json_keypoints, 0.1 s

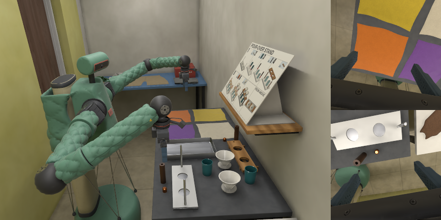R 485 -674 1077, 0 0 -100, 0 -100 0, 110. L 706 245 1075, 0 0 -100, 0 -100 0, 110. Base. Camera 467 -1559 1626, 4 93 -38, 100 -6 -6
{"right": {"points": [485.2, -674.5, 1196.5, 484.9, -609.3, 1076.6, 484.9, -739.3, 1076.5]}, "left": {"points": [706.3, 244.7, 1195.4, 706.2, 179.9, 1075.3, 706.2, 309.9, 1075.6]}, "base": [0.0, 0.0, 0.000]}

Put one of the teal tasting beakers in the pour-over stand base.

{"right": {"points": [485.1, -674.6, 1196.4, 484.8, -609.5, 1076.5, 484.8, -739.5, 1076.4]}, "left": {"points": [697.3, 258.5, 1195.2, 697.2, 193.8, 1075.0, 697.2, 323.8, 1075.3]}, "base": [7.5, -11.6, 0.000]}
